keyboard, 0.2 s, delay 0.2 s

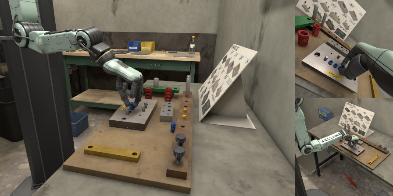R -54 249 665, 7 100 -2, 97 -7 -23, 2, tips 19 41 148, 21 70 150, 8 54 76, -13 51 67. Base. Camera 321, 0 33 94, 100 -2 0

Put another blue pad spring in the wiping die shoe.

> f5 x2 thumb 1 -1 0 index 0 2 0 ring 0 1 0
